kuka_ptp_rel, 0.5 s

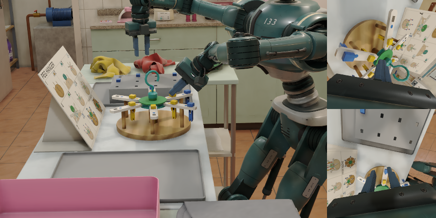R joints 109 67 -95 101 -81 101 -59, 435 -356 232, 0 -2 -100, -100 -8 1, 32. L joints 95 18 -104 122 -139 62 2, 413 -78 149, 55 -47 -69, 64 -29 71, 0. Torso joints 384. Base. Camera 1038 1613 697, -31 -89 -32, -94 34 -3

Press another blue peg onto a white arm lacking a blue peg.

R: PTP_REL {A1 -7.12, A2 3.83, A3 -1.89, A4 -21.13, A5 -6.23, A6 -6.25, A7 -10.57}
L: PTP_REL {A1 0.44, A2 -2.14, A3 -2.78, A4 1.71, A5 -6.10, A6 3.57, A7 -0.79}
L: GRIP(0.2)
SET_torso({t1 4.0})
